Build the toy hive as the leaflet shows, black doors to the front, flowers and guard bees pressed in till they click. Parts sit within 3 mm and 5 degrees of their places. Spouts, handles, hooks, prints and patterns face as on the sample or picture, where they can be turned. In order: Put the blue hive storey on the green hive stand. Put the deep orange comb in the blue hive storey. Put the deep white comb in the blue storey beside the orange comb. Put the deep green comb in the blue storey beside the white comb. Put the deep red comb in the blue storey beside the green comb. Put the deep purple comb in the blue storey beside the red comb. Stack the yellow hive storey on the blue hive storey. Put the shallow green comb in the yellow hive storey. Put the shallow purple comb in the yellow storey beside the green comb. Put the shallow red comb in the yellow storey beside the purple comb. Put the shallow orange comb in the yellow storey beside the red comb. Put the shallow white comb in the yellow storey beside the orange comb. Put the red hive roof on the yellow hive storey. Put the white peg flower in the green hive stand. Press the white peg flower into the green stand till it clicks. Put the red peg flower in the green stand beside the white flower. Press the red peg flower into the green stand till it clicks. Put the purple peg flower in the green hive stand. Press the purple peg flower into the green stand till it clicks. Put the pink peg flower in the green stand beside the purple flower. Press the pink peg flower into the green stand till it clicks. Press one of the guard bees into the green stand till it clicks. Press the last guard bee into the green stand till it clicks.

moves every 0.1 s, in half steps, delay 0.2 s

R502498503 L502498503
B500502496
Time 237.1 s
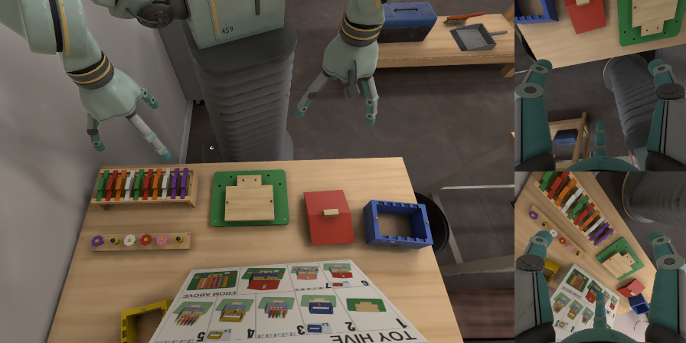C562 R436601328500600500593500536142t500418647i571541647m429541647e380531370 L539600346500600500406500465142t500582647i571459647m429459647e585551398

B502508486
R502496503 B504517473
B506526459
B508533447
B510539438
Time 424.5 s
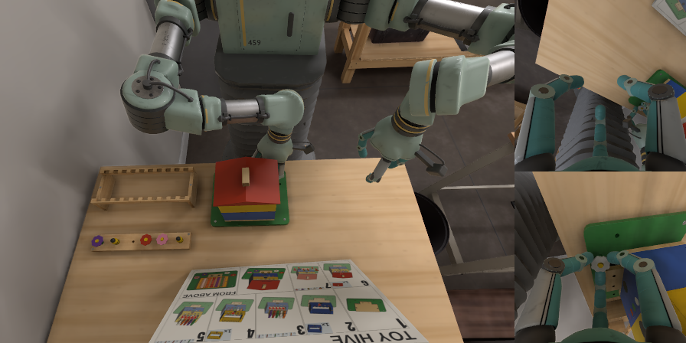C562 R504663338485598485446479418026t500479647i518511647m481511647e446587337 L565626321500600500454500411057t500537647i531482646m468482647e625574357

Ri502501500
R499496503
R498488501
R498478501498500501500
R495476499497500502500
R495478499495500503500
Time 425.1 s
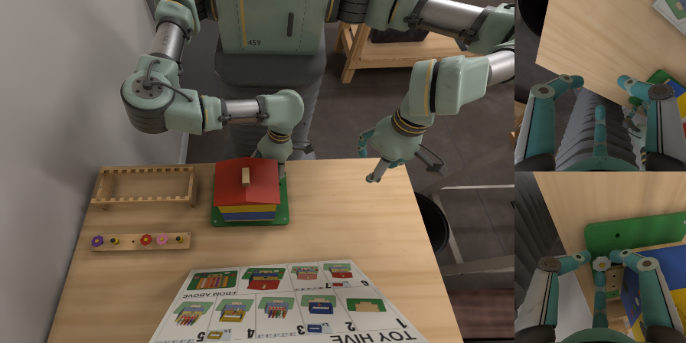C562 R504663338485598485446479418033t500475647i521512647m478512646e446587337 L565626321500600500454500411057t500537647i531482646m468482647e625574357

R495486499495500503500
hold
hold
Rt500504500i496498500m503499500
Rt500505500i495497500m504498500
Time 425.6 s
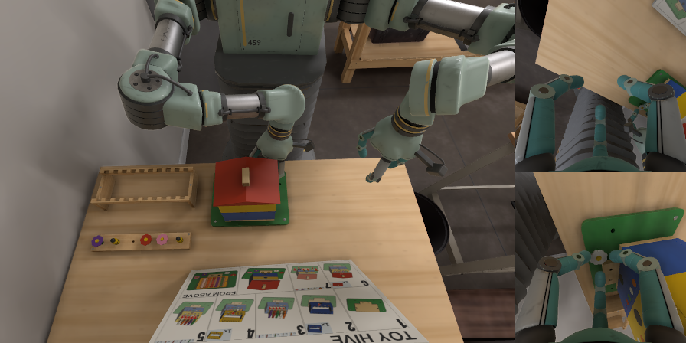C562 R503660337484597483446476419033t500475647i522512647m478512646e446584337 L565626321500600500454500411057t500537647i531482646m468482647e625574357

Rt500505500
Rt500505500i495497500m504498500
Rt500505500i495497500m504498500
Rt500505500i495497500m504498500
Rt500505500i495497499m504498500
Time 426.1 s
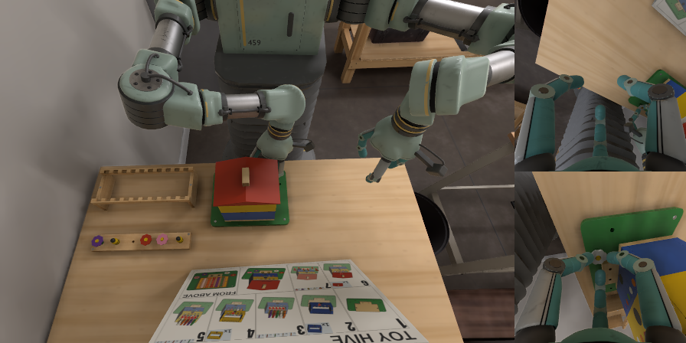C562 R503660337483597482446476419023t500481647i517509647m482510646e447584337 L565626321500600500454500411057t500537647i531482646m468482647e625574357

Rt500505500i495497499m504498500
Rt500505500i495497500m504498500
Rt500505500i496498500m504497500
Rt500505500i496498500m504497500
Rt500505500i495497500m504497500
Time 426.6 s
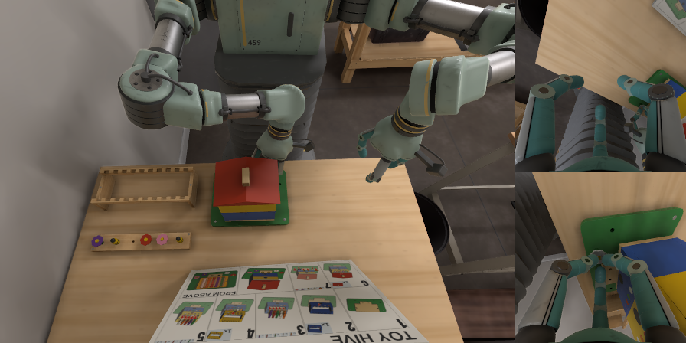C562 R503660337483597482446476419008t500489647i510505646m488508646e447584337 L565626321500600500454500411057t500537647i531482646m468482647e625574357

Rt500504500m504498500
R498500501m504498500
R498502501t500503499m505497500
R497506502t500506497i493496496m505497497
R498510504i493495496m505497497
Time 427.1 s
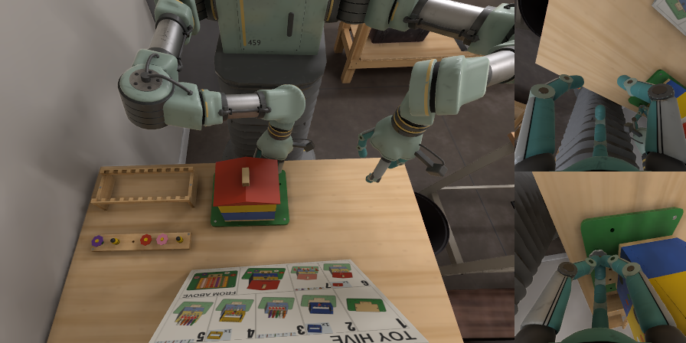C562 R503660337483597482446476419000t500493648i507504648m492505647e447584337 L565626321500600500454500411057t500537647i531482646m468482647e625574357

R498512504t500514492i482489488m515491489
R498516501t500515492i480487486m518490488
R497516499t500510495i486490491m512492492
R496518500t500506497i490492494m507495495
hold
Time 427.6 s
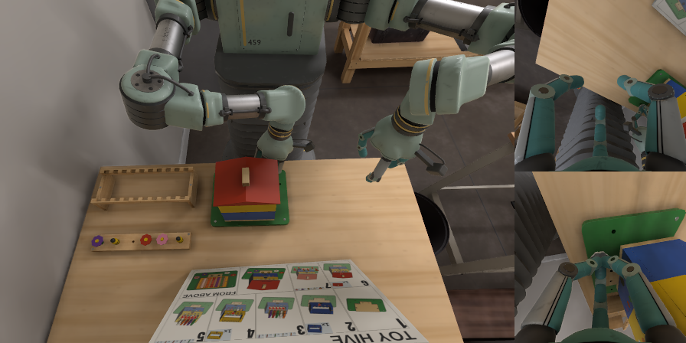C562 R504661337484597482446476419000t500496646i505505648m494505647e447584337 L565626322500600500454500411057t500537647i531482646m468482647e625574357

R495516499
R495510499 L497498499
R495502499t500506498
R495494499m508494496
R495488499
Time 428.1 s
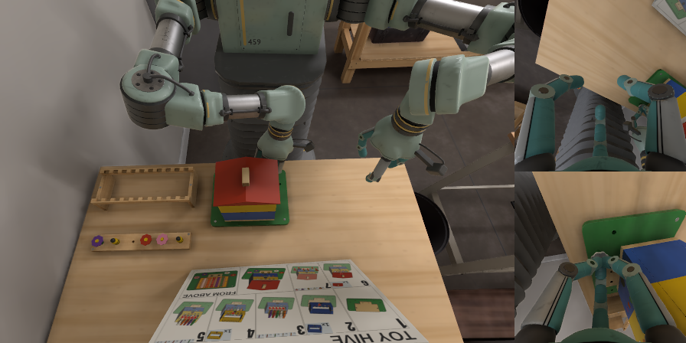C562 R504661337484597482447476419000t500496646i505505648m493505647e447585337 L565626322500600500454500411057t500537647i531482646m468482647e624574357

Rt500500498i497496496m503497497
Rt500489499i508503498m493504499
Rt500482500i515508499m486508500
Rt500483500i515508499
R499496503i511506501
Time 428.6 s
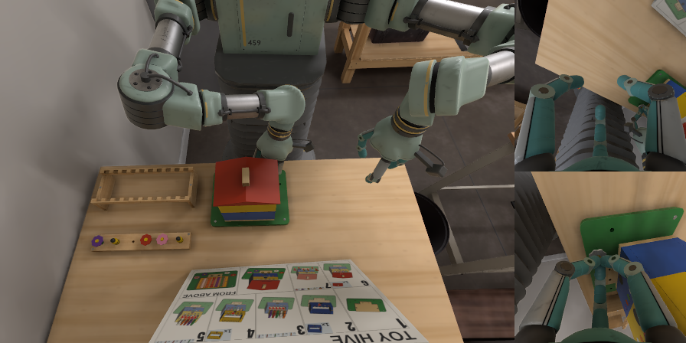C562 R503660337484597482446476419004t500489646i508505646m491505646e446584337 L565626321500600500454500411057t500537647i531482646m468482647e624574357

hold
hold
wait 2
R499502503
R499506503
R499514503
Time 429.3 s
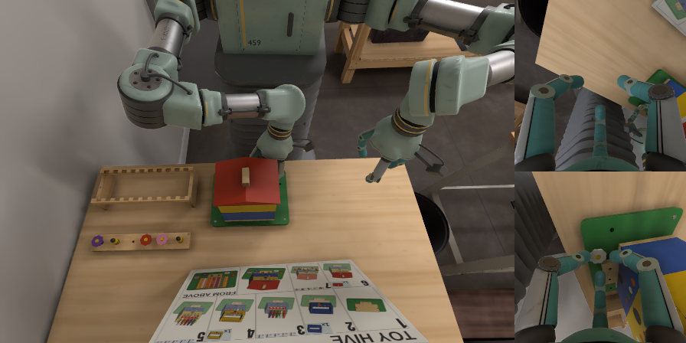C562 R503659337483597482446476419033t500475646i521512647m479512647e447583337 L565626321500600500454500411057t500537647i531482646m468482647e624574357

R499518503
R499518503
R499516503
hold
hold
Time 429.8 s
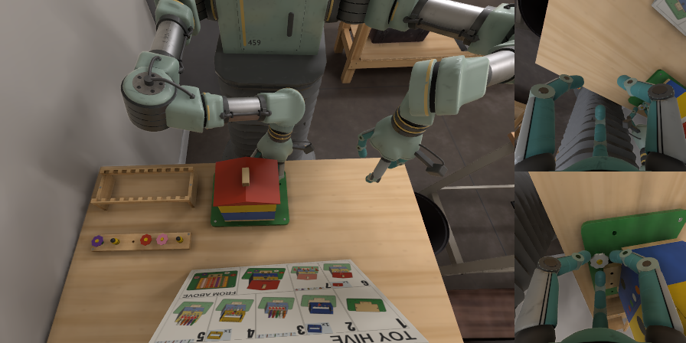C562 R503663337483597482446476419033t500475646i521512647m479512647e447585337 L565626321500600500454500411057t500537647i531482646m468482647e624574357

hold
Rt500504500i496497499m505497499
Ri495497499
Rt500504501i495497500m505497500
Rt500504500i496498500m502499500
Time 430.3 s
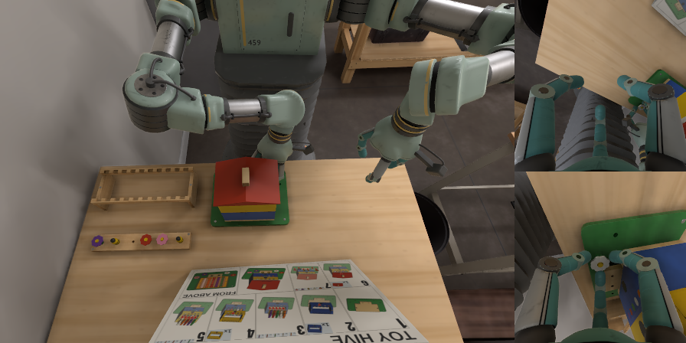C562 R504664337483597482446476419032t500476646i521512647m479512647e447586337 L565626321500600500454500411057t500537647i531482646m468482647e624574357

Rt500505500i500501500m499500500
Rt500502499i498499499m503498499
hold
R497498502i497498499
Rm503499499
R497496502
R498494501
hold
R499492503
hold
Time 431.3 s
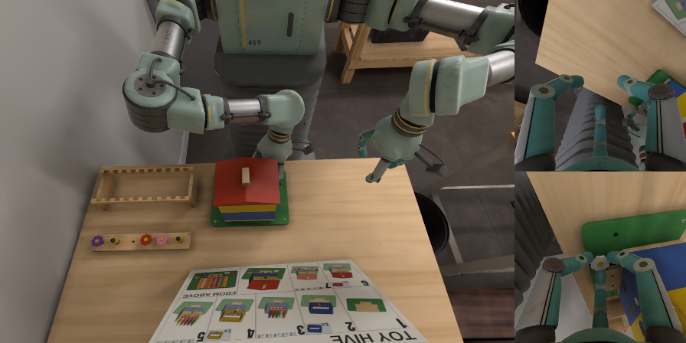C562 R503664337483597482447476419024t500480647i518510647m483510647e447586337 L565626321500600500454500411057t500537647i531482646m468482647e624574357

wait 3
Rm500498499
hold
Ri498499500m500499500
Rt500501500i499500500
Rt500499500i501500500m500501500
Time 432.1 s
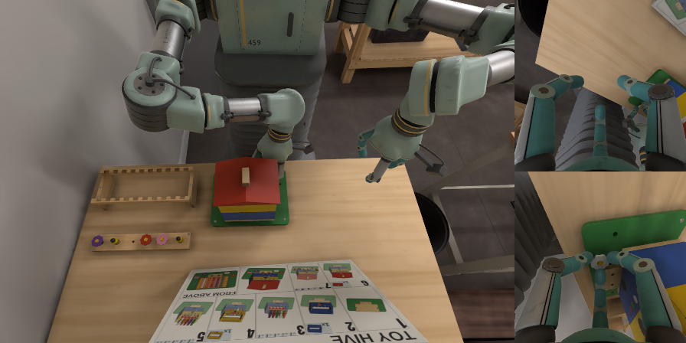C562 R504663337483597482447476419024t500479647i517510647m483510646e447586337 L565626321500600500454500411057t500537647i531482646m468482647e624574357

Rt500498500i502501500m498502500
Rt500496500i503502500m497503500
Rt500496500i504502500m496503500
hold
Rm498501500
R497496502
R500484504t500501499i500500499e503500501
R503468510m499499500
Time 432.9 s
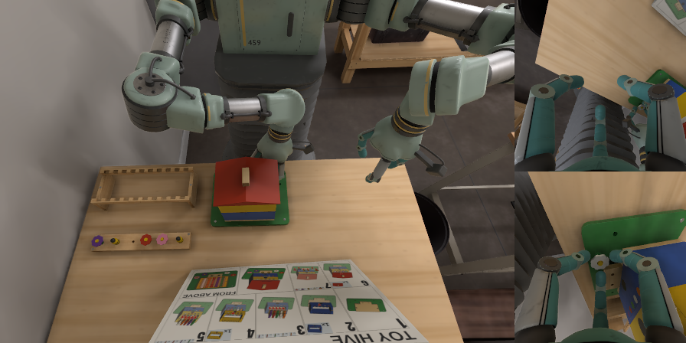C562 R503663337483597482446476419034t500474647i522512647m479513646e447586337 L565626321500600500454500411057t500537647i531482646m468482647e624574357

R514446524
R521422534
R520396533
R512374523500502500500t500498500i501501500m499501500
R505366520500510500500e503416512
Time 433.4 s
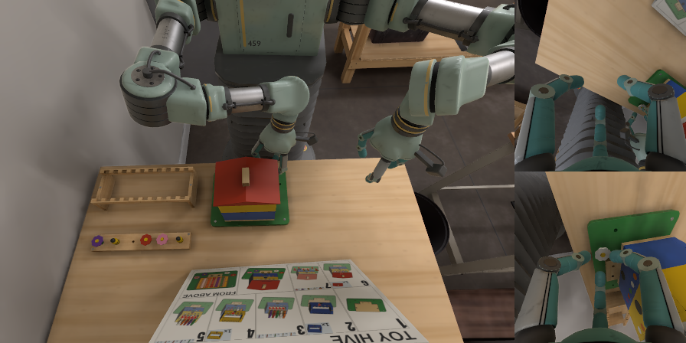C562 R506654340484597482447476419033t500475646i522512646m478512647e449582337 L565626321500600500454500411057t500537647i531482646m468482647e624574357

R503372524502520499500m499501500
R502406534502534499500
R500444539502544499500
R492476537502550499500
R485490530502550499500
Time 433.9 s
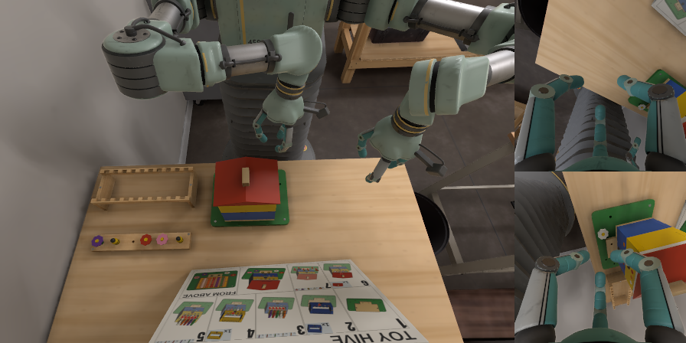C562 R507632345482597485437477426036t500473646i523513646m477513647e450566339 L565626321500600500454500411057t500537647i531482646m468482647e624574357

R485496518500536500500
hold
R494498506500508500500
hold
hold
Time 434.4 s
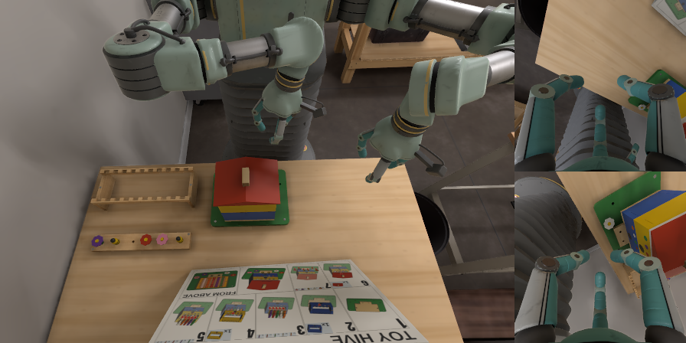C562 R505630350479597490421477444036t500473646i523513646m477513647e450567339 L565626321500600500454500411057t500537647i531482646m468482647e624574357

hold
R481498500500516500500
R465498500499532498500
R451498499501546497500
R445498498501552497500
R442498497501554497500e437524503
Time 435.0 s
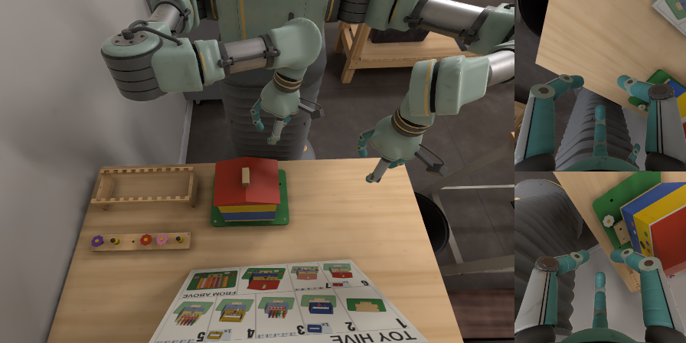C562 R503630350479597492416477450036t500473646i523513646m477513647e448568339 L565626321500600500454500411057t500537647i531482646m468482647e624574357

R445498498499554498500e439528504
R445498498499552498500
R445498498499552498500
R444498496501552497500
R442498497501554497500
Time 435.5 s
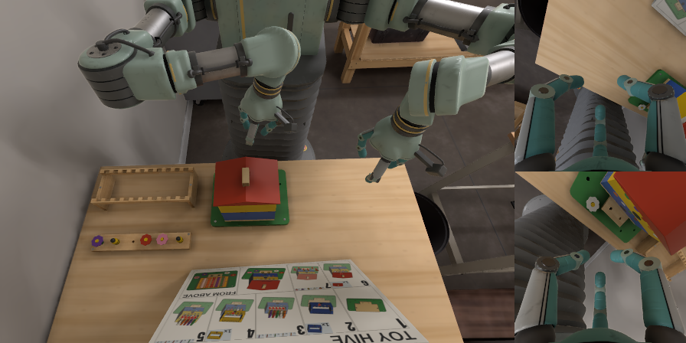C562 R493630349479598499404479483036t500473646i523513646m477513647e436572339 L565626321500600500454500411057t500537647i531482646m468482647e624574357

R442498497499554498500
R443498499499554498500
R445498498499552498500
R445498498499552498500
R445496498499552498500
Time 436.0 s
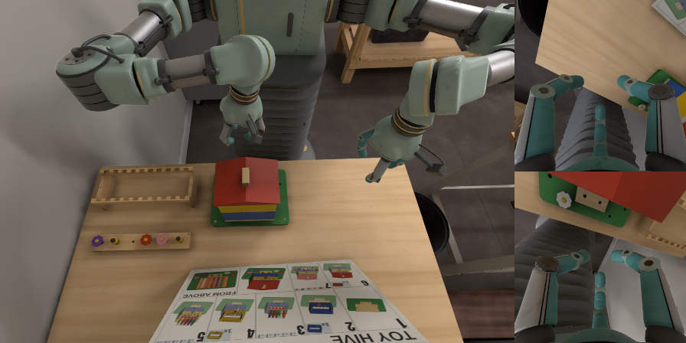C562 R482630348482598506404481518036t500473646i523513646m477513647e423576342 L565626321500600500454500411057t500537647i531482646m468482647e625574357

R443498499497554499500
R443498499497554499500e436526529
R442498497497554499500
R444498496499552498500
R446498495500552500500
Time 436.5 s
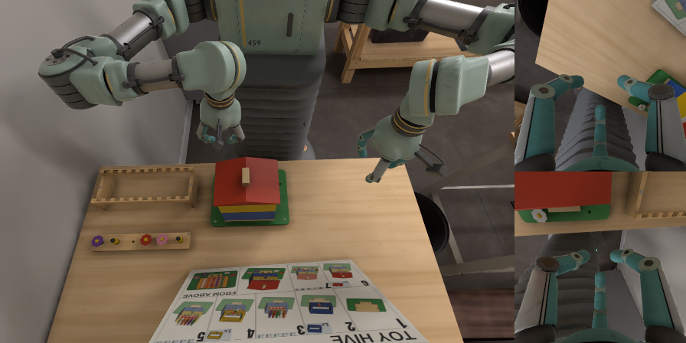C562 R472630347486598511416483552036t500473646i523513646m477513647e410580347 L565626321500600500454500411057t500537647i531482646m468482647e625574357

R451498488499552498500
R455498480497554499500
R462498472497554499500
R467498464498552501500
R471498459498552501500
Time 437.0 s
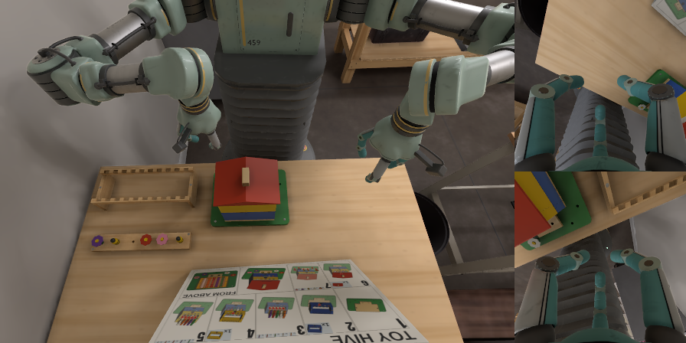C562 R462630346492599514437484576036t500473646i523513646m477513647e399584353 L565626321500600500454500411057t500537647i531482646m468482647e625574357

R472498456498552501500
R473498455498554501500
R473498455497554499500
R473498455496554500500
R473498455496552500500
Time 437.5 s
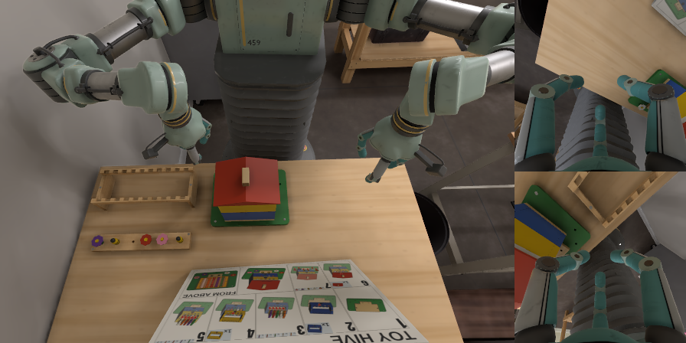C562 R456630337497599515472485595036t500473646i523513646m477513647e395586356 L565626321500600500454500411057t500537647i531482646m468482647e625574357

R472498454497552502500e497516502 Le499500498
R473498455498552501500
R475498454498554501500
R473498455497554499500
R474500457496554500500
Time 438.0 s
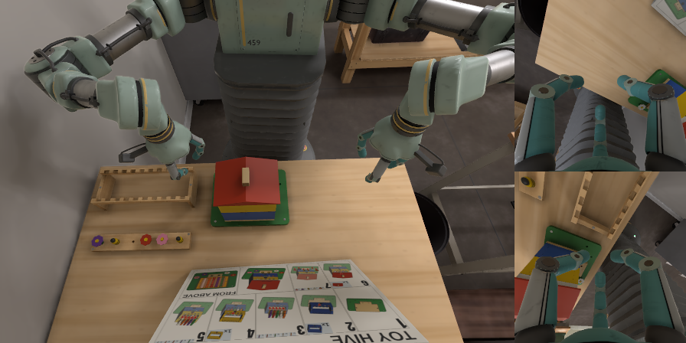C562 R451630327502599513508487599036t500473646i523513646m477513647e393588358 L565626321500600500454500411057t500537647i531482646m468482647e625574357

R473506458497552502500
R472512461497552502500
R471516464498552501500
R470520466498552501500
R470524466499554503500
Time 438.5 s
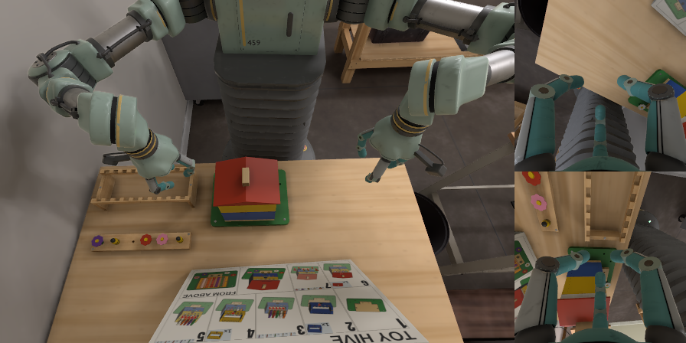C562 R446631319506599510540488591036t500473646i523513646m477513647e392591359 L565626321501600500454500411057t500537647i531482646m468482647e625574357

R469526467498554504500
R469526467498554504500
R470526469497552502500
R470526469498552501500
R472526468498552501500e503518501
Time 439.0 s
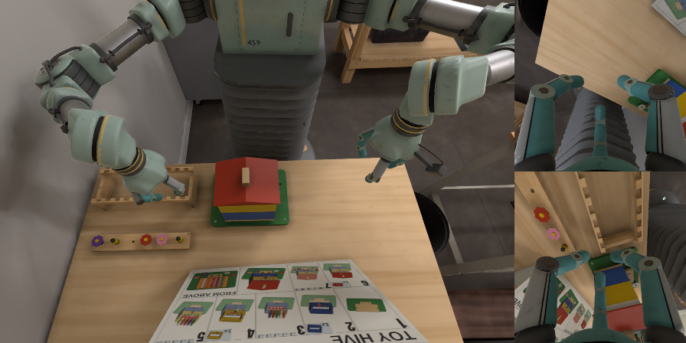C562 R441635312508599507570489571036t500473646i523513646m477513647e392595359 L565626321501600500454500411057t500537647i531482646m468482647e625574357

R470526466499554503500
R470526466499554503500
R470524466499552503500
R472524468499552503500e509512495
R472526468499552503500e509508495
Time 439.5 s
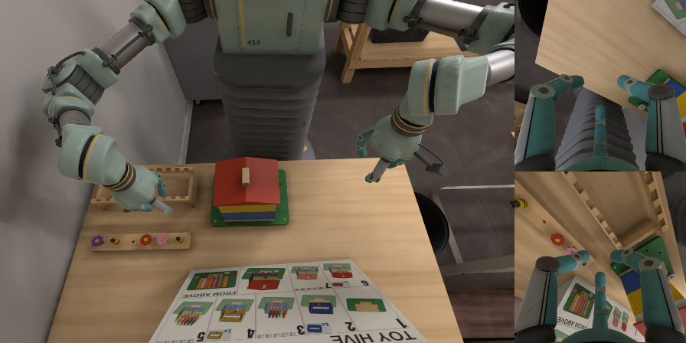C562 R434642304508600503592491538036t500473646i523513646m477513647e392599360 L565626321501600500454500411057t500537647i531482646m468482647e625574357

R470526466499554503500
R470524466499554503500
R470526469499554503500
R470526469499552503500e516510488
R470526469499552503500e516506488
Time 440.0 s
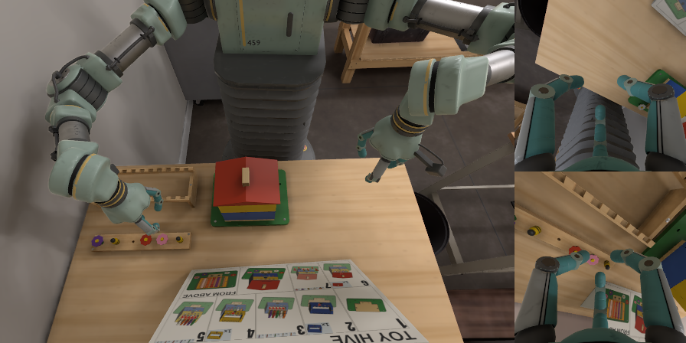C562 R428647297507600500600493502036t500473646i523513646m477513647e394601359 L565626321501600500454500411057t500537647i531482646m468482647e625574357

R472526468501552502500
R473526470501550502500
R474528472501546502500e523506484
R480532479499534503500e520508486
R488534488498522501500
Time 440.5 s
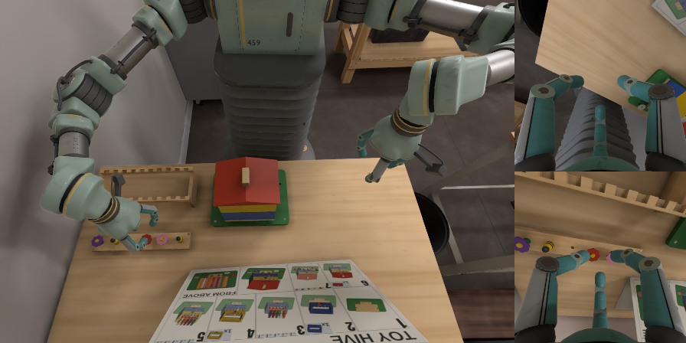C562 R423652290506600498595494470036t500473646i523513646m477513647e396603357 L565626321501600500454500411057t500537647i531482646m468482647e625574357

R495526496
hold
hold
hold
hold
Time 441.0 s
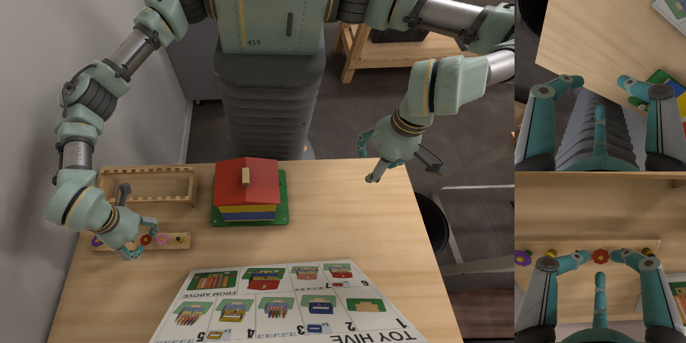C562 R420659287505600498588495452036t500473646i523513646m477513647e398605356 L565626321501600500454500411057t500537647i531482646m468482647e625574357

hold
hold
hold
R502498503
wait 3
R499500503
R500504504
R500512504
R503518505501500502500
R502518503
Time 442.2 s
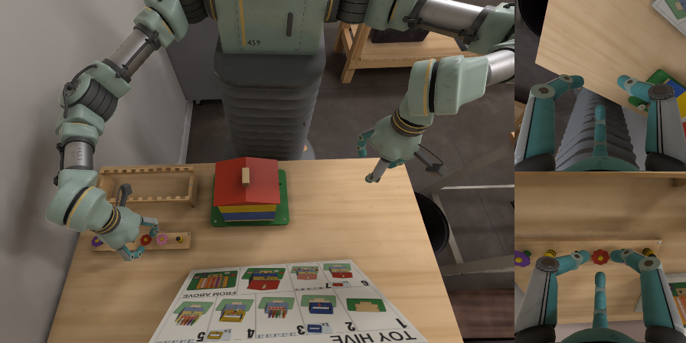C562 R420659287505600497588495452036t500473646i523513646m477513647e398606356 L565626321501600500454500411057t500537647i531482646m468482647e625574357

R502514503
hold
hold
hold
Rt500503500i497498500m504498500
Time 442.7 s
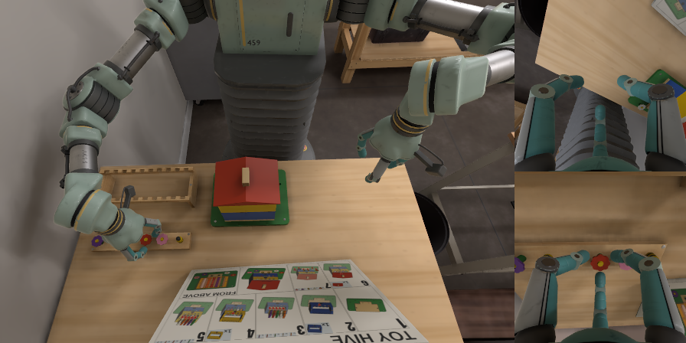C562 R420663287504600498588496452036t500473646i523513646m477513647e399607356 L565626321501600500454500411057t500537647i531482646m468482647e625574357

Rt500504500i496498500
Rm504498500
Rt500504500i496498500m504497500
Rt500504500i496498500m504497500
Rt500504500i496498500m504497500
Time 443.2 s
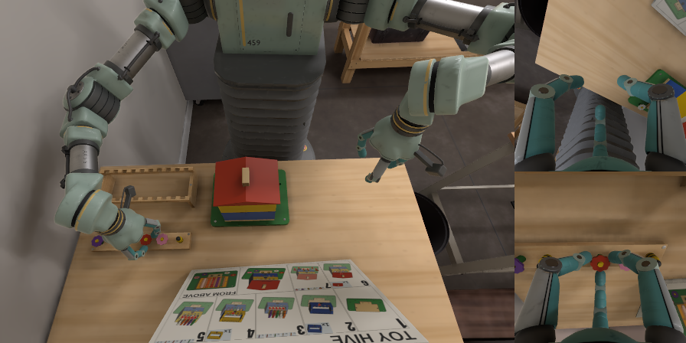C562 R420663287504600498588496452029t500477646i519511646m481511647e399607356 L565626321501600500454500411057t500537647i531482646m468482647e625574357

Rt500501500i499499499m502499499
Rt500502499i496498498m505498498
hold
Rm504498498
hold
hold
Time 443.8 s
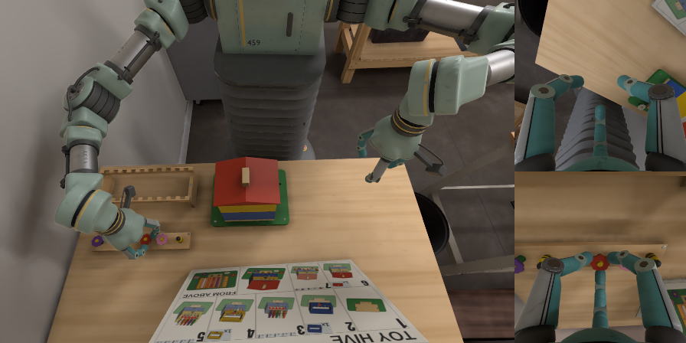C562 R420663287504600498588496452025t500479647i518510646m483510647e399607356 L565626321501600500454500411057t500537647i531482646m468482647e625574357

hold
R500484504
R501466506500498500500
R507446515499488498500
R513434525499476498500
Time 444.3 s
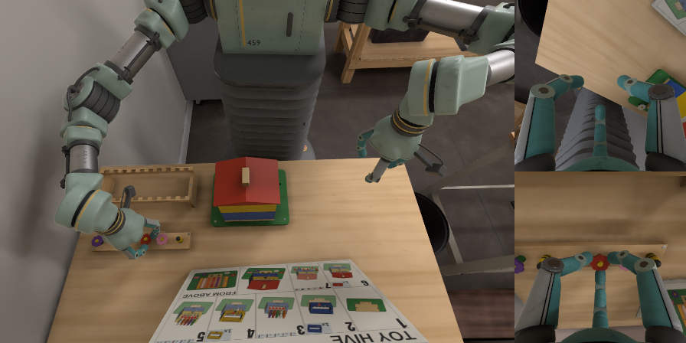C562 R420663287504600498588496452025t500479647i518510646m483510647e399607356 L565626321501600500454500411057t500537647i531482646m468482647e625574357

R519440535499462498500
R523450542499454498500
R523464547499450498500
R526468547499448498500
R524468548501448497500
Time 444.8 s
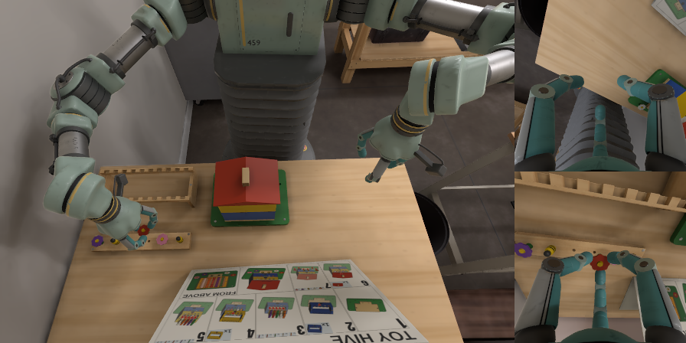C562 R422653291505600498593495465025t500479647i518510646m483510647e394602358 L565626321501600500454500411057t500537647i531482646m468482647e625574357

R526468547501448497500
R524468548501448497500
R526468547499448498500
R527470549499448498500
R525470550499448498500
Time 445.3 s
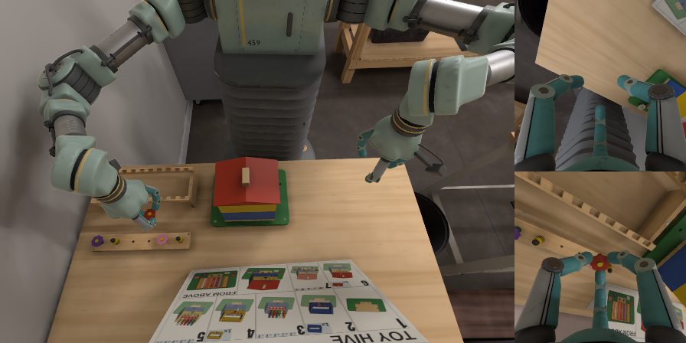C562 R428646300507600500600493503025t500479647i518510646m483510647e390598362 L565626321501600500454500411057t500537647i531482646m468482647e625574357

R527470549498448497500
R524470548500448496500
R526468547501448497500t500503499i497497499m503497499
R526468547501448497500
R526468547501448497500
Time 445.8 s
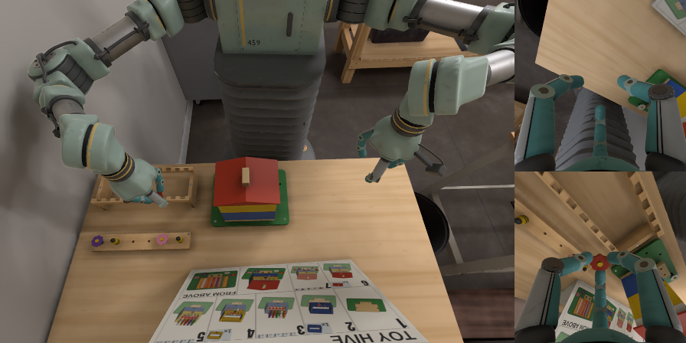C562 R433641310508600501592492538025t500479647i518510646m483510647e386594365 L565626321501600500454500411057t500537647i531482646m468482647e625574357

R524468548501448497500
R524470548501448497500
R524470548501448497500
R526470547501448497500
R526468547502446499500
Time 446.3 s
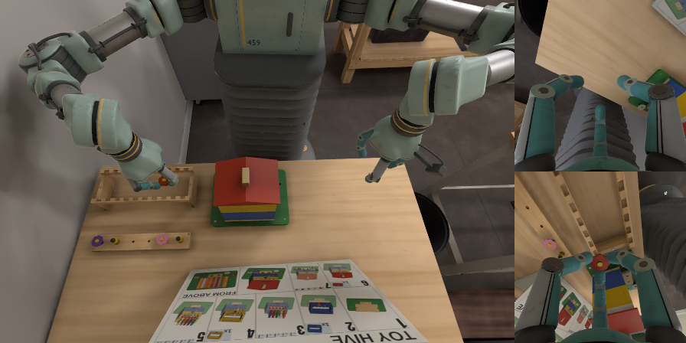C562 R438635319509600504573491568025t500479647i518509647m483509647e385590366 L565626321501600500454500411057t500537647i531482646m468482647e625574357

R526468547502446499500
R527470549503448498500
R527470549502448496500
R527470549502448496500
R526468547502448496500
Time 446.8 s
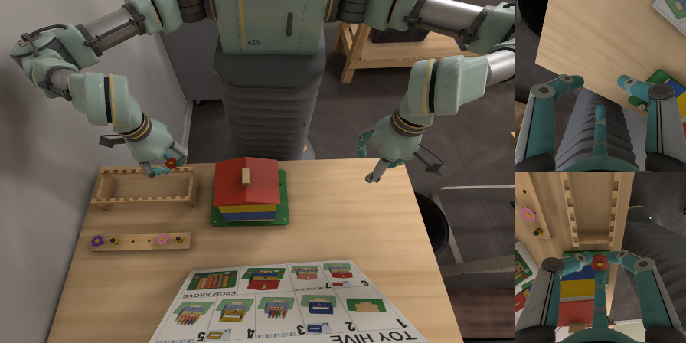C562 R443630328507599508544489589025t500479647i518509647m483509647e384585366 L565626321501600500454500411057t500537647i531482646m468482647e625574357

R526468547503448498500
R526468547502448499500
R528470546502448499500
R530474543501448497500
R533478536502450496500
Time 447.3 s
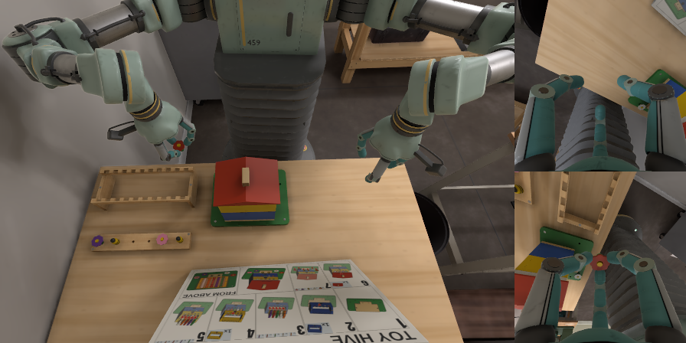C562 R448624337505599512510487599025t500479647i518509647m483509647e386580365 L565626321501600500454500411057t500537647i531482646m468482647e625574357

R524484525502464499500
R515492514502480499500
R506496506i496499498m503498498
hold
hold
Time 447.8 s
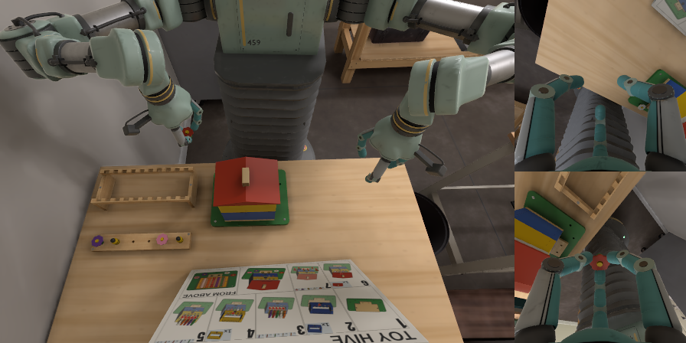C562 R453620344502599514481486597025t500479647i518509647m483509647e389576363 L565626321500600500454500411057t500537647i531482646m468482647e625574357

hold
R517496506500484500500
R535496507500468500500i498498499
R550496510502454499500
R558496507502448499500
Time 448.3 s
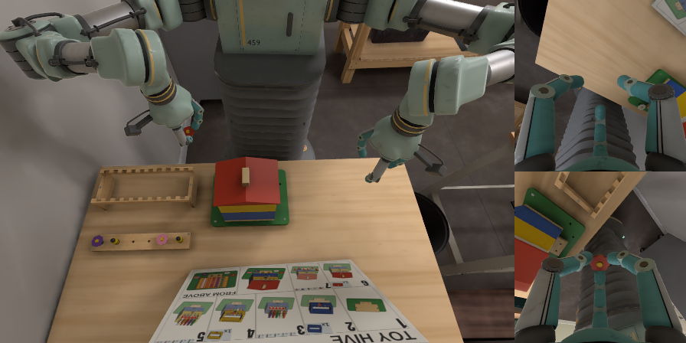C562 R454620344503599515478486597025t500479647i517510646m482509646e389576362 L565626321501600500454500411057t500537647i531482646m468482647e625574357

R560498506502448499500
R560498506502448499500
R560498506503448501500
R561498508503448501500e566492458
R561498508502448499500
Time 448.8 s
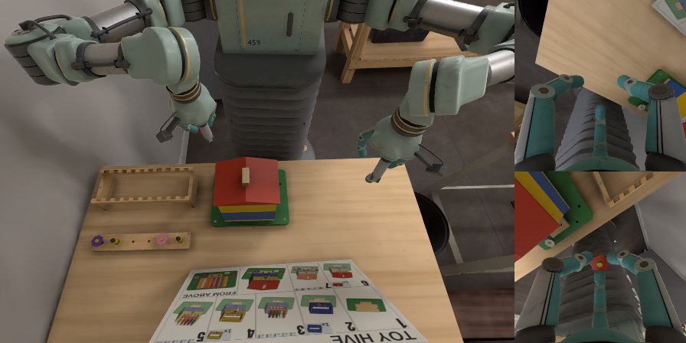C562 R463620345498599516451485586025t500479647i518510646m483509646e399573354 L565626321501600500454500411057t500537647i531482646m468482647e625574357

R560498506503448498500
R560498506503448498500
R560498506503448501500
R559498509503448501500
R560498506501448502500
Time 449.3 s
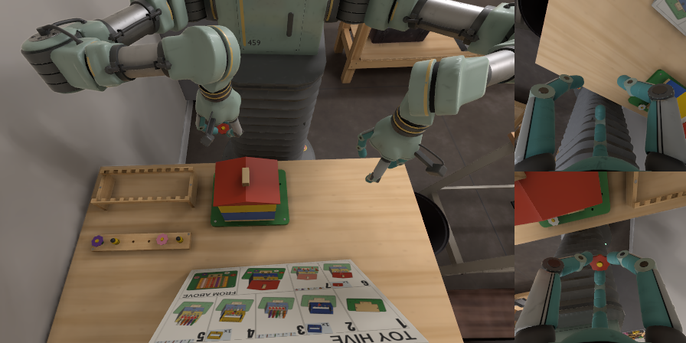C562 R475620346492598516424484563025t500479647i518510646m483509646e412571347 L565626321501600500454500411057t500537647i531482646m468482647e625574357

R560498506500448500500
R560498506500448500500t500503498i498498499m503499499
R558498507503448501500
R558498507503448501500
R558498507503448501500
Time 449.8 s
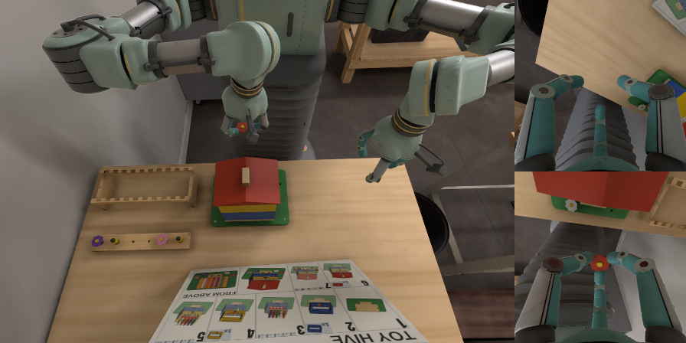C562 R488620346485598513406482528025t500479646i518510646m483509646e427566342 L565626321500600500454500411057t500537647i531482646m468482647e625574357

R558500507501448502500
R557498505501448502500
R556498504501448502500
R552498494500448500500
R550498486500448500500
